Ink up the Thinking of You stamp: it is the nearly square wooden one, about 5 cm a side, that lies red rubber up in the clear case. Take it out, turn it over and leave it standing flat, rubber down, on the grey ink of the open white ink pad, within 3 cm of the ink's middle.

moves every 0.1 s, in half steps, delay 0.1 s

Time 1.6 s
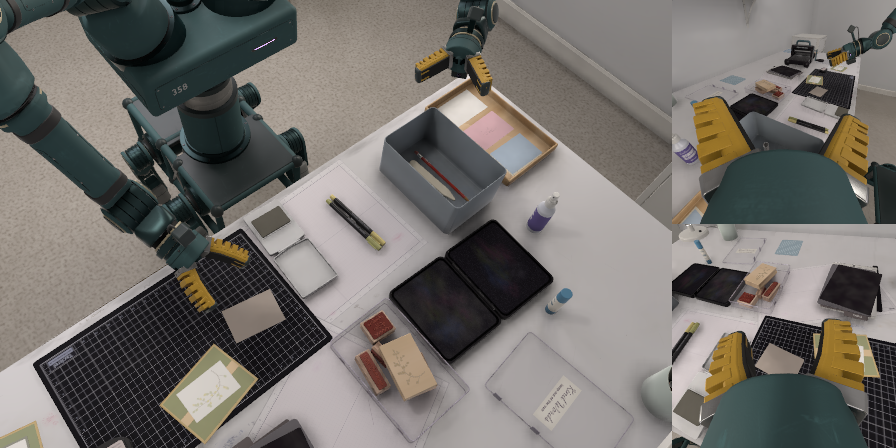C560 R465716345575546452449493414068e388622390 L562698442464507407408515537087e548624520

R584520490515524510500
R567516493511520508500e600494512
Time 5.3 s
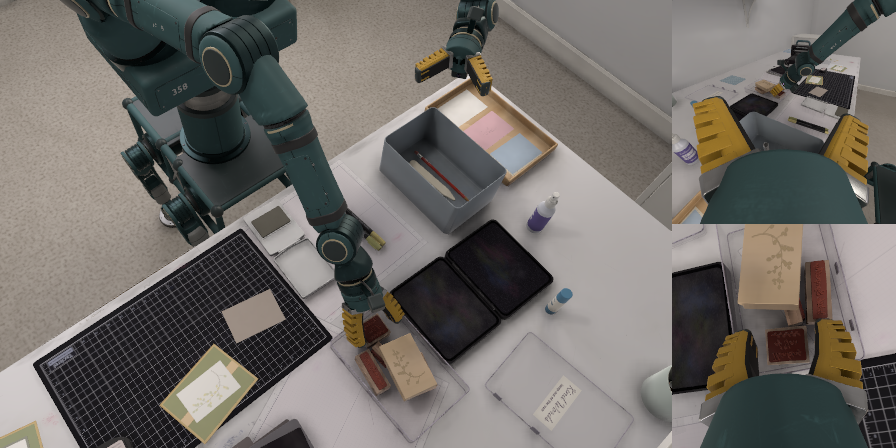C560 R528749339537576447418500443059e469656413 L562698442463507407408515537087e548624520

hold
hold
R500508500
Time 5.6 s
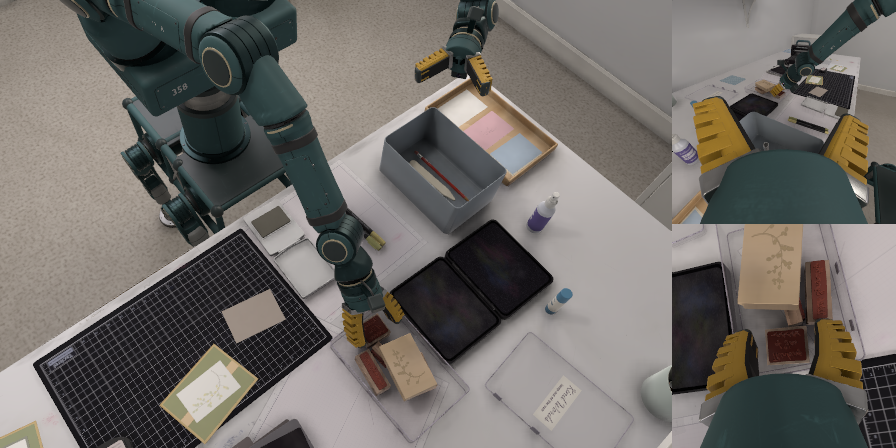C560 R528749339537576447418500443059e469656413 L562698442463507407408515537087e548624520

R498518499500502500500
R498522499
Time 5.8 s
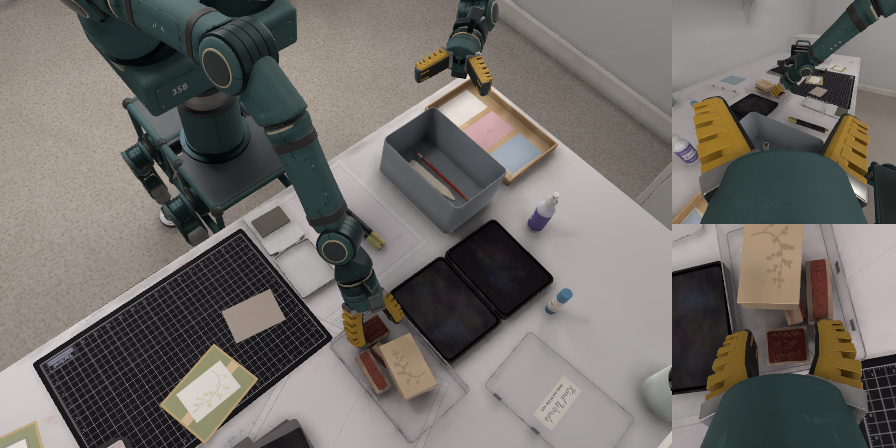C560 R528750339537576447418500443059e469656413 L562698442463507407408515537087e548624520

R500518500500502500481
R500510500
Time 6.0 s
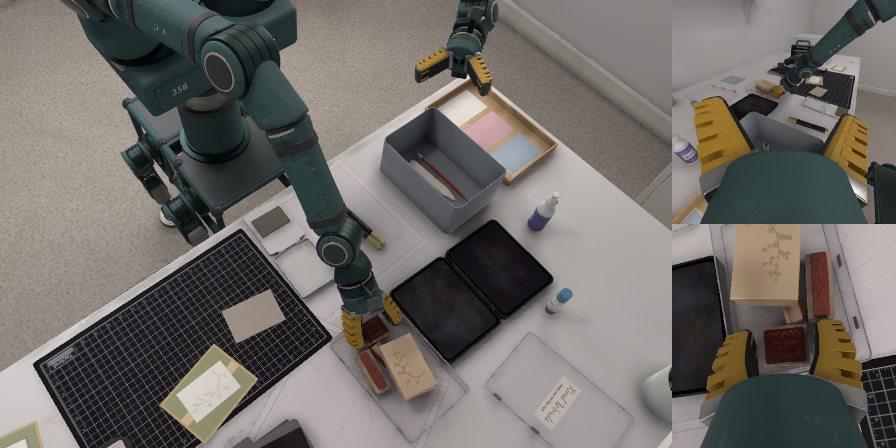C560 R528752338537576446417500444059e470658413 L562698442463507407408514537087e548624520

R498508499
hold
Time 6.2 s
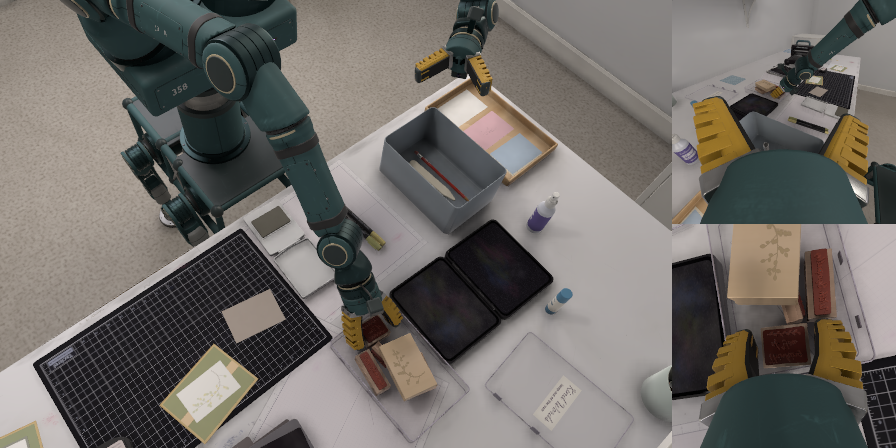C560 R528753338536576446417500444054e470660413 L562698442463507407408515537087e548624520

R500502500
hold
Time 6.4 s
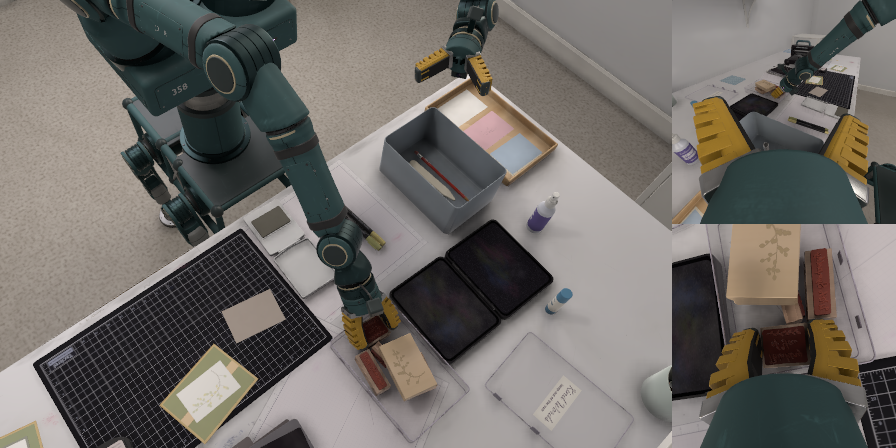C560 R528753338536576446417500444049e470660413 L562698442463507407408515537087e548624520

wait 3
R500492500
R500478500
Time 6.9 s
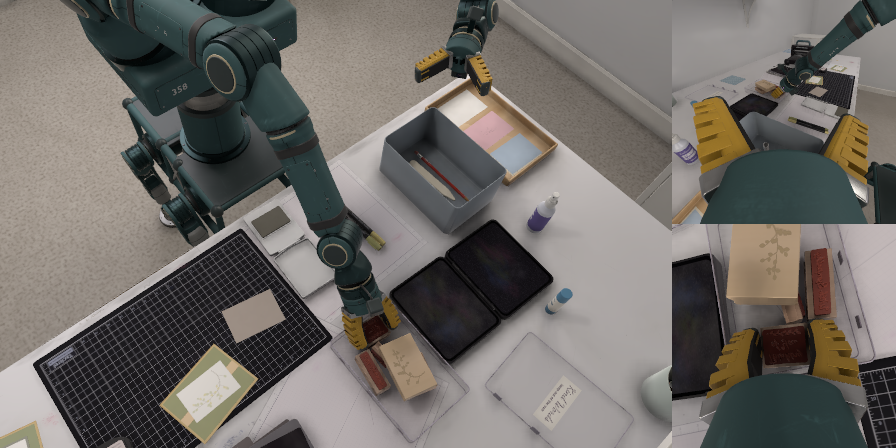C560 R528753338536576446417500444049e470660413 L562698442463507407408515537087e548624520

R500456500501500498490
R498442504505500496500
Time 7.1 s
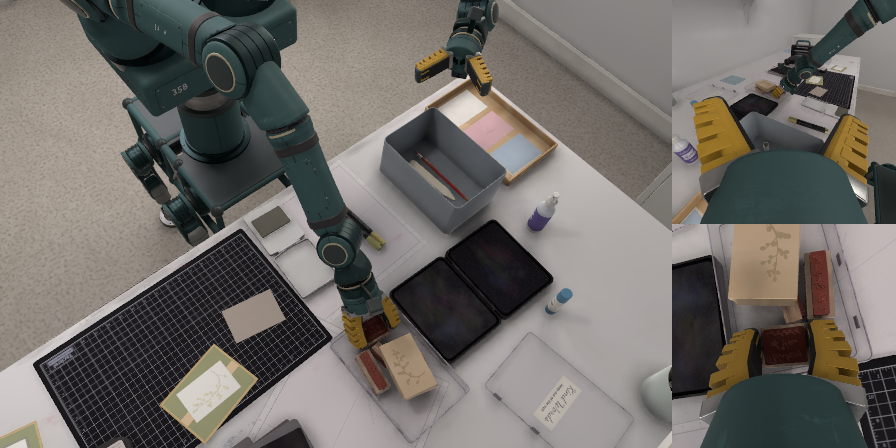C560 R528751338536576446417500444049e470658413 L562698442463507407408514537087e548624520

R494442511513500493500e457434466
R490450515522500489500e437438448
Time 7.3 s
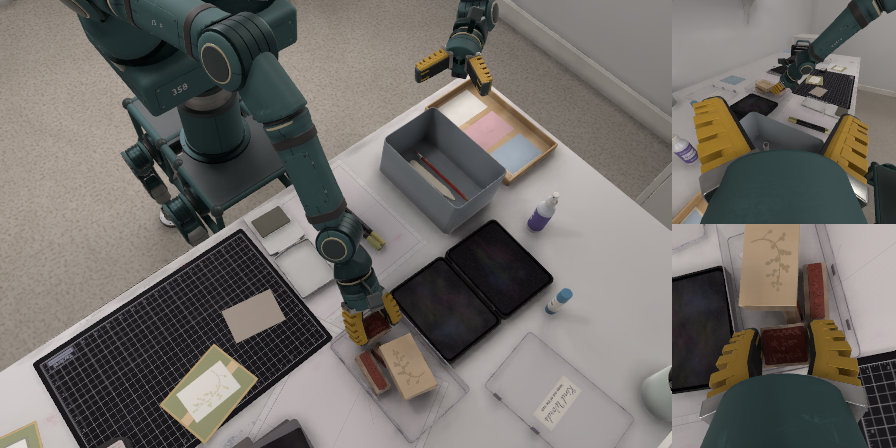C560 R528745339537576447417502444049e468652413 L562698442463507407408514537087e548624520

R485454519529500484500e415442435
R482456526533500481500e403452431
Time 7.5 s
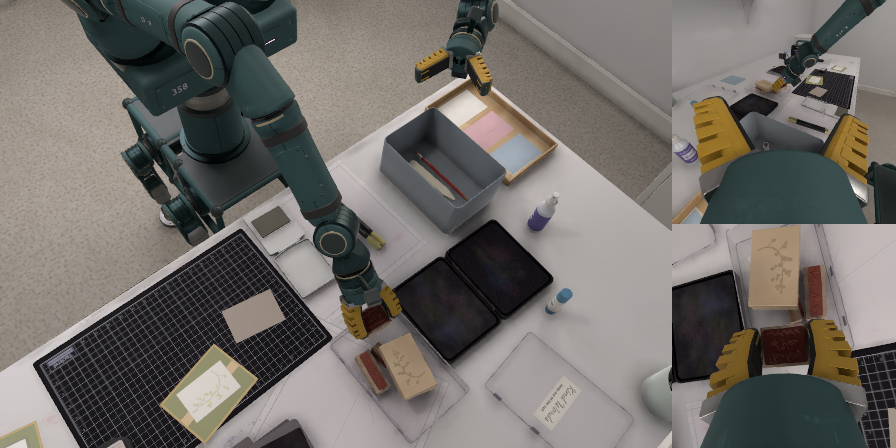C560 R527741340540578452417508445048e463646408 L562698442463507407408514537087e548624520

R480460530533500481500e396468431
R479458532534500479500e391480433
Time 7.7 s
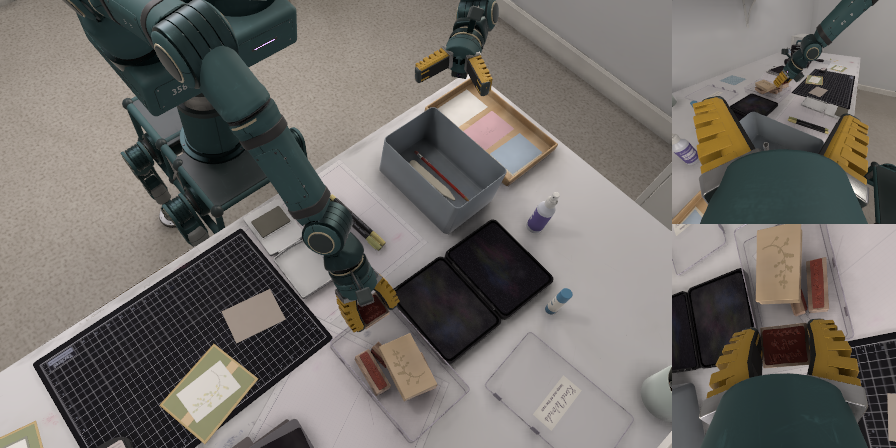C560 R525736343545580461418519446048e454641402 L562698442463507407408515537087e548623520

R479462532535500480500e391492440
R479462532535500480500
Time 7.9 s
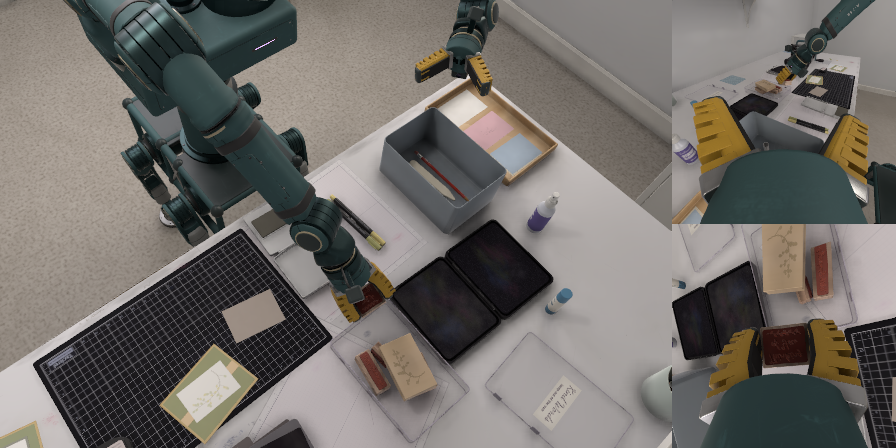C560 R523732346550581470419531450048e443638395 L562698442463507407408514537087e548624520

R478466534534500479500
R478470534533500481500e403526458 L496500498500500500473
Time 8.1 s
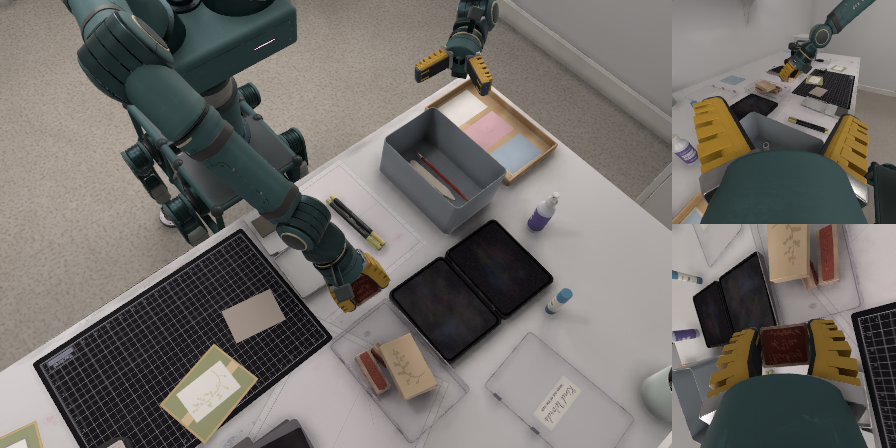C560 R520728350555581480422542454048e433638390 L562698442463507407408515537087e548623520

R475470534533500481500e401534461 L482500495500500504500
R474470536535500480500e401544466 L464500490499498511500
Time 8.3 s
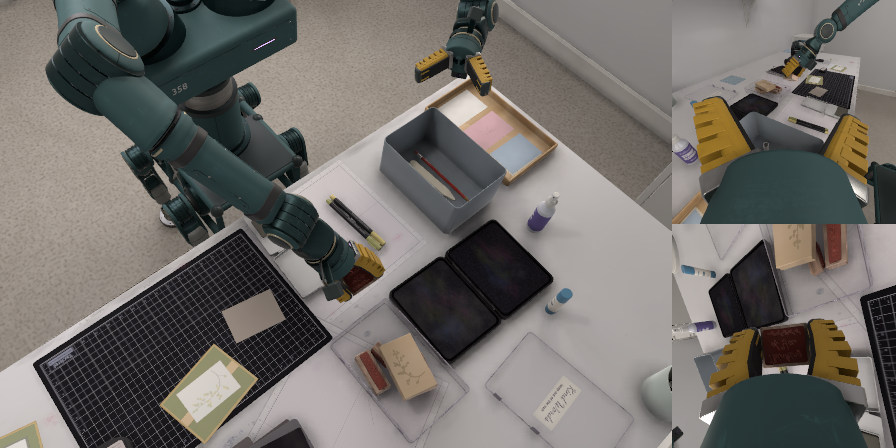C560 R518725353560579489425552460048e424639386 L562698442463507407408514537087e548623520

R472472540536500478500 L441500483500498518500
R471476541536500478500 L424500476500496522500
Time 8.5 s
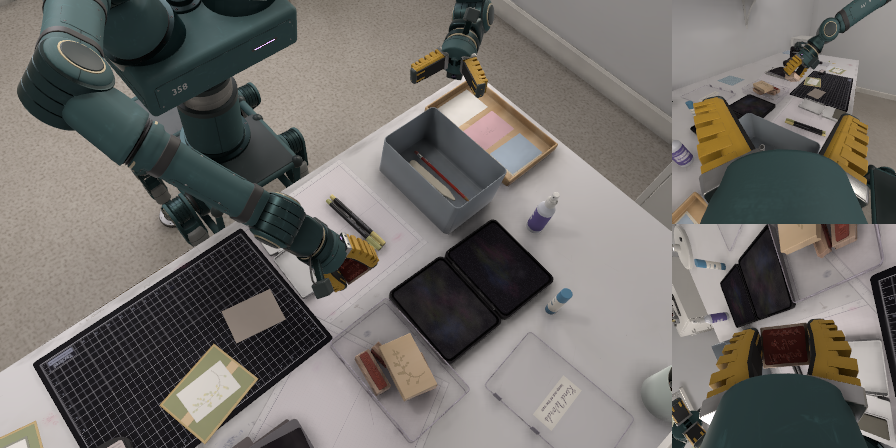C560 R516722357565576498428561466048e414643382 L558698441464505407408512537082e547623520

R471478541536500478500e412562483 L415502473499496524500
R471478541536500478500e414576486 L415504473499496524500
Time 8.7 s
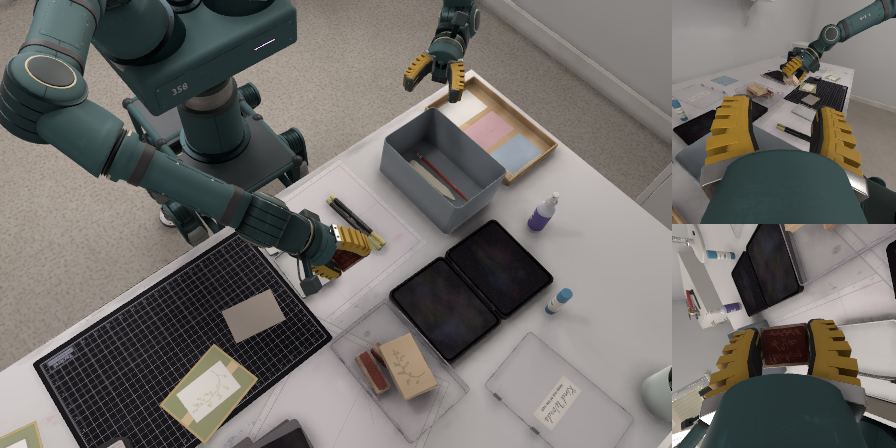C560 R513719361571570507433570475048e406647380 L551698438464502407407504536061e547623519

R472480540535500480500e422576493 L418504470499498524500
R472482540533500481500e433570499 L423504471499498524500
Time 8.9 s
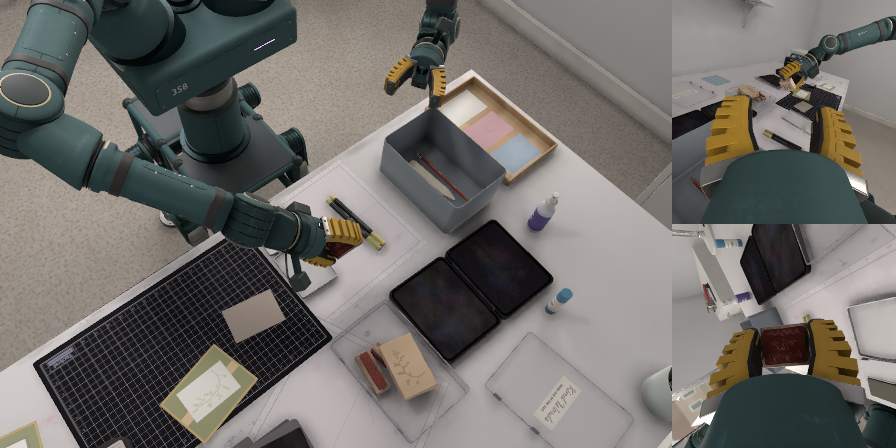C560 R509717366576563515438577485048e397654378 L542698435466499406406496534061e547624518

R471484541533500481500 L421506470499498524500
R470484543534500479500e439586508 L420506467499496524500
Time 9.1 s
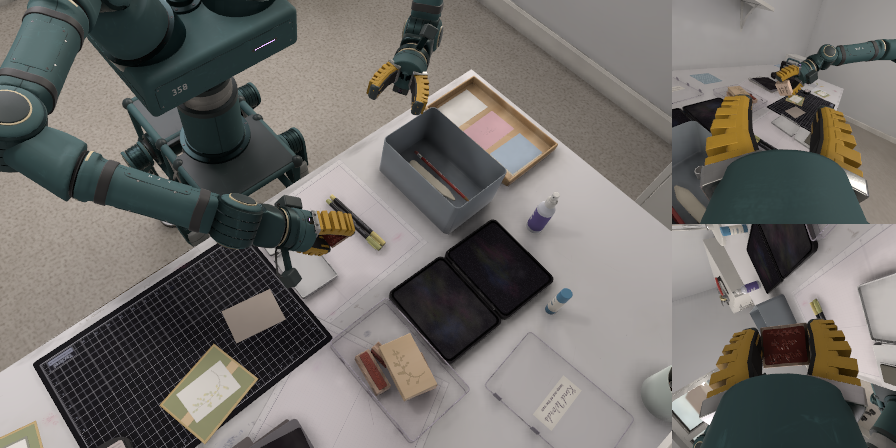C560 R507715370580556522443582494048e390661378 L534699432467495406406488533061e548625516

R470486543534500479500e438594515 L421508465499496524500
R470488543534500479500e443600522 L420510462499496524500
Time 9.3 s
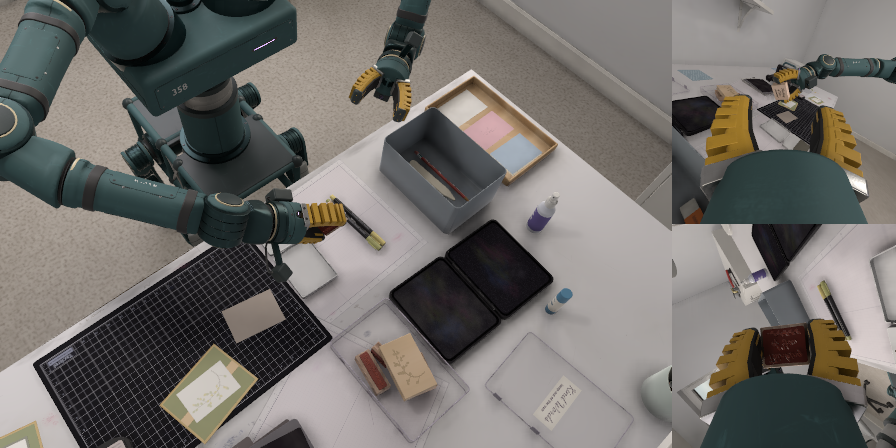C560 R503713374583548528449586504048e383669379 L526699428469492405407480532061e549628513

R472490544535500480500e449596528 L419512460499498524500
R472490544535500480500e453596534 L421512456499498524500
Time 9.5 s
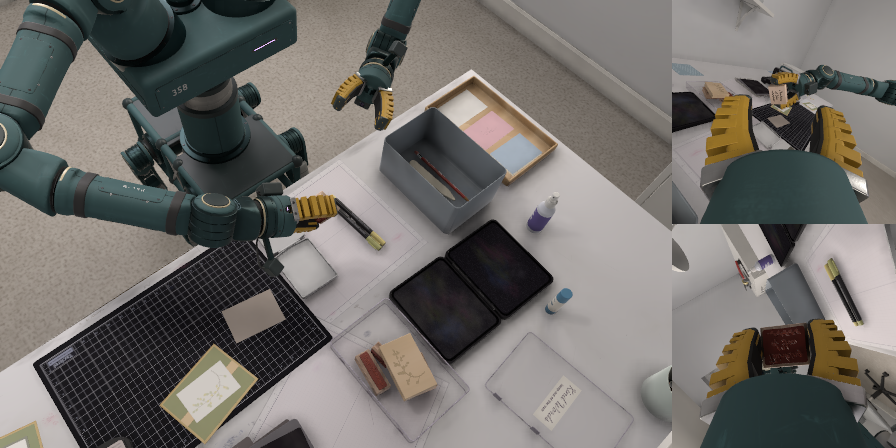C560 R500712378586538533455588515048e377679381 L517700424471488405409472531061e550633508

R470494543534500479500e459598539 L428514457498498521500
R470494543533500481500e463592544 L434514458498496517500
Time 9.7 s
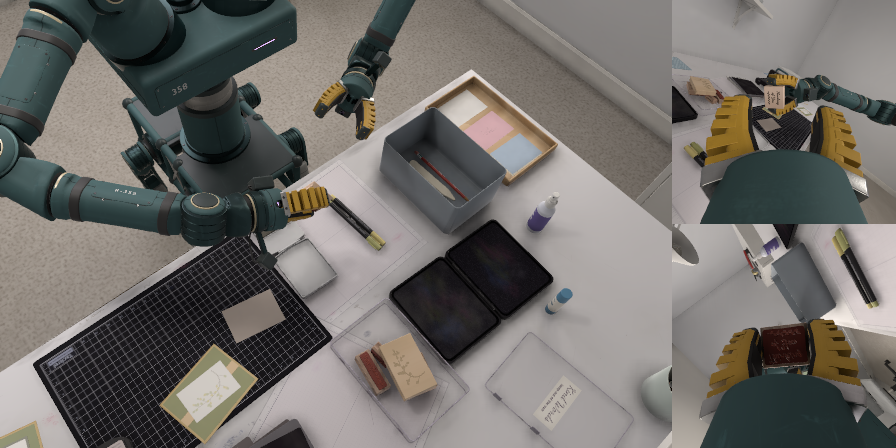C560 R497711383589528537461589526048e372688384 L509701420473485405412465531061e551638503

R470494543533500481500e469590549 L442514460499498511500
R473494542530500482500e474590554 L451514465501500507500
